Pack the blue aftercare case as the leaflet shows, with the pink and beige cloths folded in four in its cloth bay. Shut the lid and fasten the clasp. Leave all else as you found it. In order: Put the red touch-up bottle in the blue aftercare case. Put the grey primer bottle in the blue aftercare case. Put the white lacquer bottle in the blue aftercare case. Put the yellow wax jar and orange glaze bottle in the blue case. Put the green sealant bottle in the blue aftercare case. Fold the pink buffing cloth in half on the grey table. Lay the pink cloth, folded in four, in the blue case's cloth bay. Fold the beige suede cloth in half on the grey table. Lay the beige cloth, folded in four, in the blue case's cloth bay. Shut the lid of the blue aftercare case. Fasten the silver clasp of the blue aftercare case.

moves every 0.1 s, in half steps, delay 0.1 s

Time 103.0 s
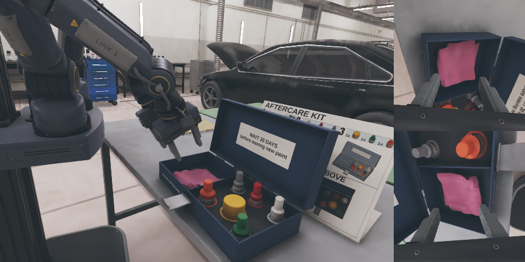C518 R502561398529588537423545455060e427463350 L490561418547588508577455545060e410466452

hold
L497498500
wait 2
L495500516499500502495
L491502537
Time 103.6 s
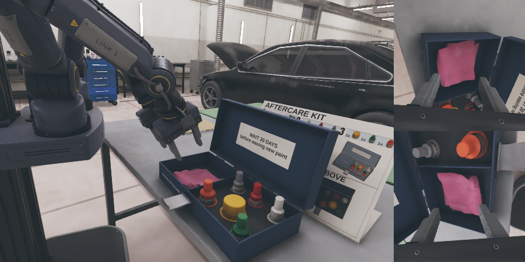C518 R503561398529588537423545455060e427464350 L490561418547588508577455545060e410466452

L488506567499498504500
R498498503500500500495 L485508590497496508500
R497500513500508500500 L483510609497496510500
R497502526499516502500 L479510616498496509500
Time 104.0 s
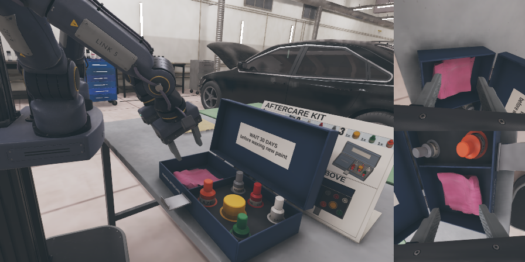C518 R503561398529588537423545455060e427463351 L488563434543590508578459548055e412458462

R496504543496528505500 L480510612498496509500
R495506557495538506500e546448575 L480508602498496509500
R495506560496540505500e546454577 L483508589498498509500
R496504556496538505500e543464575 L486506573499498507500
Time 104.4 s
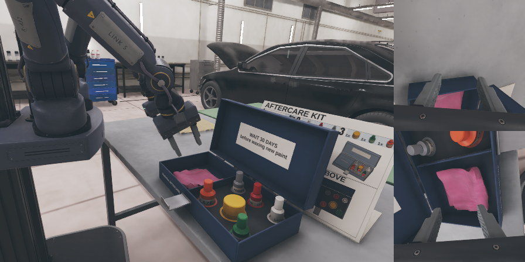C518 R502563408534590528413541473055e436453365 L484565457536593507579465550055e415452476

R495504552498536506500e538474568 L488504560499498504500
R494504549499534504500e534480563 L488504554499498504500
R496504550498534503500e535488559 L489504555499498504500
R494504562498540506500e543496555 L489506565499498504500
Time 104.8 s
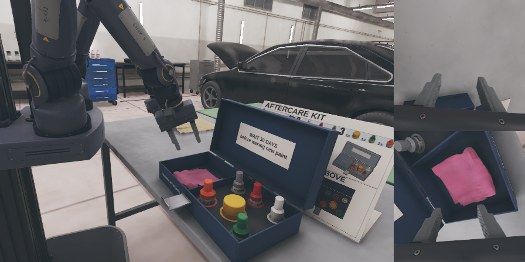C518 R502564419537591517408538496055e444448379 L482567470533594506580469552055e417450484

R494506572498548506500e553508552 L486506578498496506500
R494506575498550506500 L485506583498496506500
R492510588501558508500 L482508596498496509500
R489512604501570511500 L479510613498496509500
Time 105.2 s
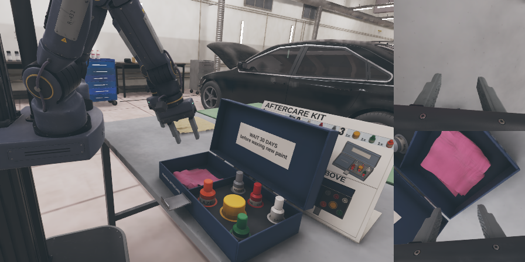C518 R501566434536593502410533528055e457452392 L479569488528596506580473554055e419448499

R486512614503574512500 L479512623497496510500
R485512618504576511500 L476512627497496510500
R485512616505576509500 L476510624497496510500
R485512616507574511500 L477510622497496510500
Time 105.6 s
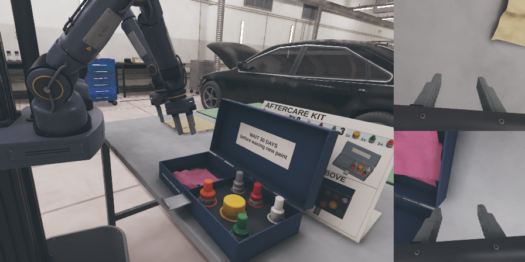C518 R499569459524596487436526573055e470460414 L475571514520598504580481557055e419449521

R486512617509576507500e532550595 L479510626498496512500
R488514618511576506500 L480512625500496510500
R488514618511574506500 L479512623498496509500
R488512621512574504500 L477510622497494510500e488528567
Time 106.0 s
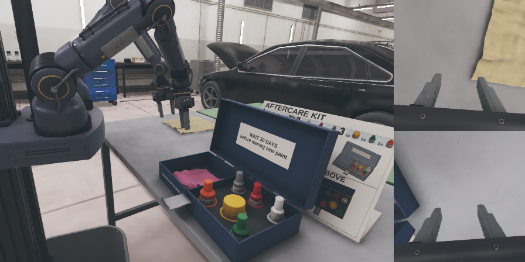C518 R496572485510598484485518597055e475471434 L471574541512599503580488559055e416454540

R488512621513574503500 L477510622497494510500
R491512621513576500500 L479510623498496512500
R492512619512574497500e485552580 L480510615498496509500
R493512622514576496500e479556581 L482508603498496509500
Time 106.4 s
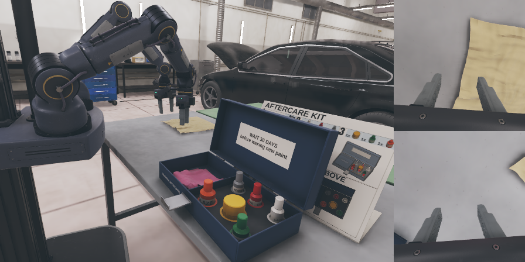C518 R494575512500599489540510591055e472482454 L466576569504600501578496562055e413461553

R494510610514570496500e474554574 L486506576
R495508596511562496500 L491504547500500503500
R497506572508546496500 L494500521500500503500
R498504547508530496500
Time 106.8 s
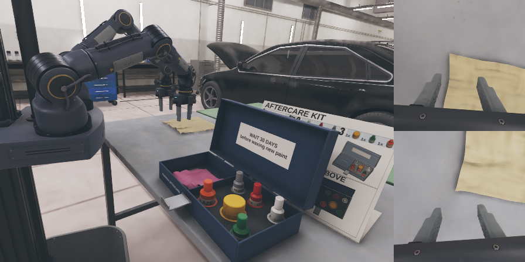C518 R492577535499600497579502561055e466493469 L464578584500600499577500563055e413465558

R501500521504514498500
R502498504501504498500
R498498499
hold
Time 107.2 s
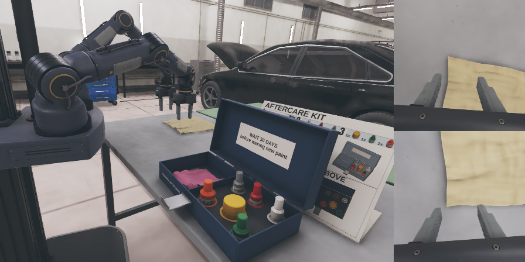C518 R493578540500600499585500552055e465494471 L464578584500600500577500563055e413465558

hold
hold
R501498496 L500498497
R501498493 L501498496
hold
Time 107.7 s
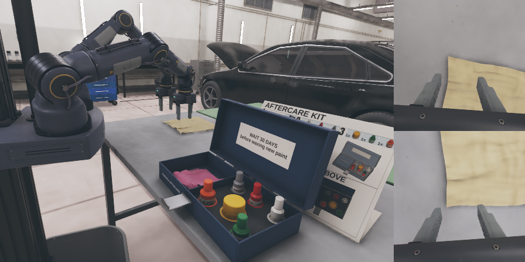C518 R493578540500600500585500553055e465494470 L464578584500600500577500563055e413465558

L501498496
hold
hold
R498508496502500501477 L497508498500500500477
R498520493502502501500 L497522498500502500500
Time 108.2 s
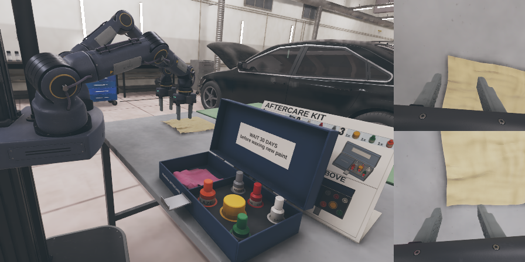C518 R493578539500600500585500553055e465494470 L464578584500600500577500563055e413466558

R495538491 L498540496500504500500
R494552488500504500500 L498554496501506498500
R494558488500504500500 L497558498501506498500
R496552489 L497550498500504500500
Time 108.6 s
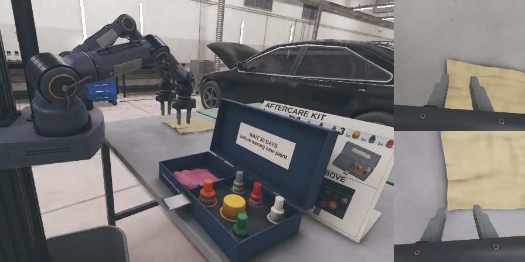C518 R492588538500600500586500551032e466498470 L464589583500600500579500561032e417472561

R496538492501502498500 L498536496
R498526496 L498524496
R500514497 L498514499
R500508497 L498508499
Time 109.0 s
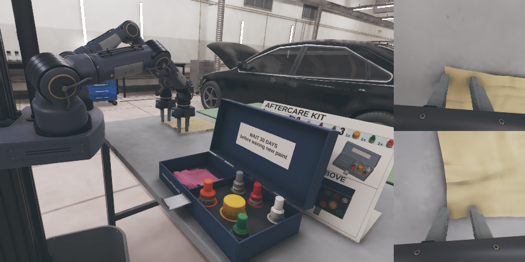C518 R491596537500600500587500550032e467502471 L463596583500600499580500560032e419476562

R498502499
hold
L498502499500502500500
hold
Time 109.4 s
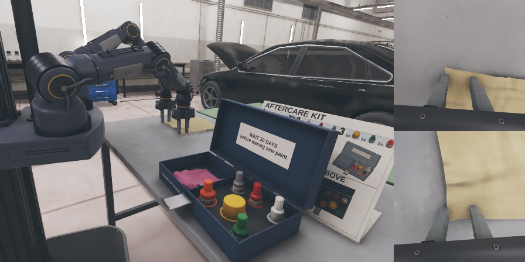C518 R492596537500600500587499550032e466502471 L463596583500600500580500560032e419476562

hold
R500502497500500500490 L500502497502500501490
R500502497500500500490 L500502497502500501490
R500502497500500500490 L498502499500500500490
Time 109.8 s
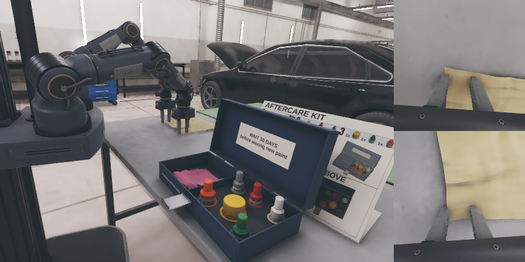C518 R492596537500600500587500550032e466502471 L463596583500600500581500559032e419476562

hold
hold
R497502498500502500490 L498502496500500500490
R497502498500502500490 L498502496500500500490
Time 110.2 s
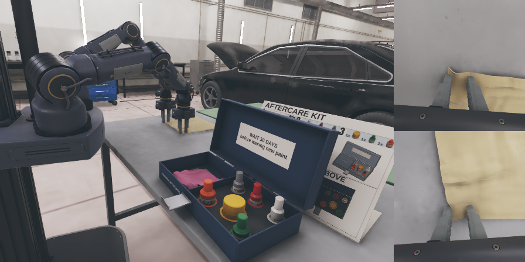C518 R492596537500600500587499550023e466502471 L463596583500600500581500559022e419476562

R498502496499500502490 L498502496500502500490
R498502496499500502490 L498502496500502500493
R498502496500500500494 L500502497500500500494
R497502498500500500495
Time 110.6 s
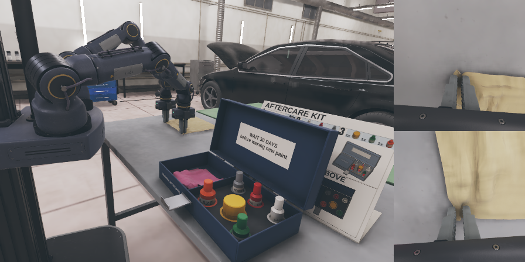C518 R492596537500600500587500549005e466502471 L463596583500600500581500558005e419476562

L497502498500500500495
hold
hold
R496488492 L496488492
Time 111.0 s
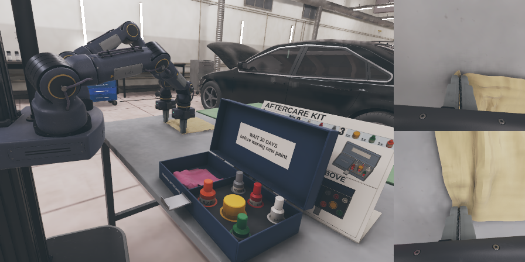C518 R492596537500600500587500549002e466502471 L464596583501600500581500559002e419476562

R495472483 L496472486
R496446473e514452470 L494444475
R494426462500498500500 L491424463
R493412451 L490414451
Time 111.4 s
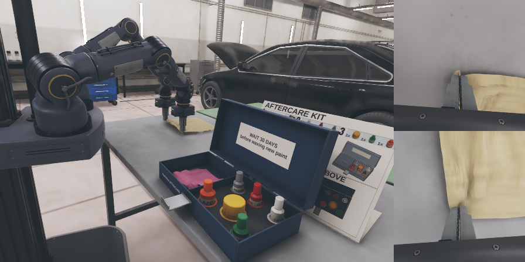C518 R491588533500600500587500549002e468492465 L463588580501600500581499559002e415467558

R489410443500498500500 L488410442500498503500
R488414432 L487412433
R487420426 L486420428499502502500
R487422420500498500500 L484422421
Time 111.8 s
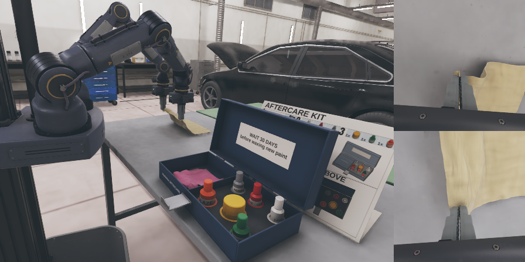C518 R489570520500600500586500550002e468472451 L460570567500600500581500559002e407453549

R485428419e493438423 L482428419
R486430415499498502500 L483430415
R486434415499498502500 L484434414500502500500
R484436414 L483438412
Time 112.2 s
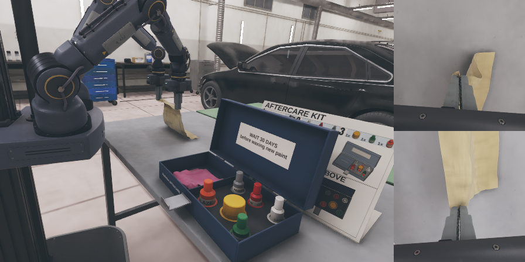C518 R486554503500600501586500552002e464458433 L457554549500600500581500558002e396443540

R484438411499498502500 L481440411500502500500
R485444409499496502500 L483444409
R485448406 L483448405499502502500
R482456404500498500500 L480456403499502502500
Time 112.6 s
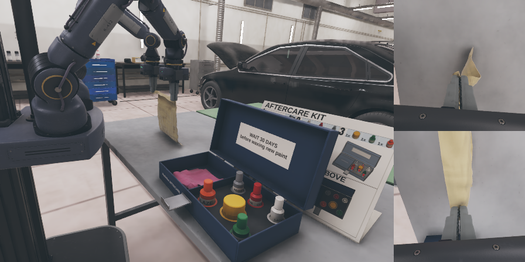C518 R483541483500600501585500553002e456447415 L453541529500600500582500557002e388438534

R483460399 L480460400
R483466397498498499500 L480466397500502500500
R483474402 L482474401
R492492420499498502500 L491492419
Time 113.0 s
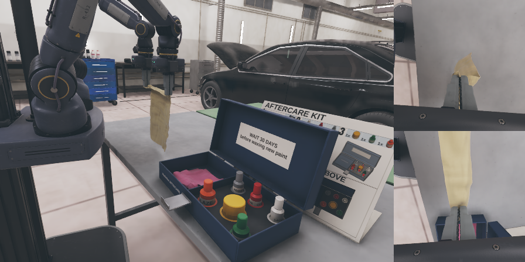C518 R479533461501600501584499554002e441441398 L449533507500600501583500556002e385436529

R506512444499498502500 L505514443499502502500
R525538479e525512497 L526538477
R538556507 L538556507
R548566526 L547566527e564518490
